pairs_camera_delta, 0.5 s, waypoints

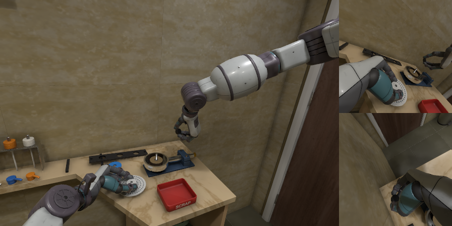R 48 85 848, -55 30 78, 59 80 11, 19, tips 22 39 153, 33 77 154, 9 78 154. L -142 249 628, 75 38 54, 41 37 -83, 16, tips 27 -33 153, 24 -83 155, 9 -55 80. Base. Camera 476, 6 -94 -33

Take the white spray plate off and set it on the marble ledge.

R: position x=+0 y=-1 z=+0 grip=-15 thumb thumb_x=+2 thumb_y=+14 thumb_z=-4 index index_x=-1 index_y=-5 index_z=-1 middle middle_x=+0 middle_y=-8 middle_z=-3 | L: position x=+3 y=-24 z=-9 rotation rx=-0.7 ry=-0.3 rz=+2.1 grip=+14 thumb thumb_x=-4 thumb_y=+11 thumb_z=+0 index index_x=-2 index_y=-11 index_z=+0 middle middle_x=+0 middle_y=+0 middle_z=+7 | base forward=+0 left=+0 turn_left=+0.0
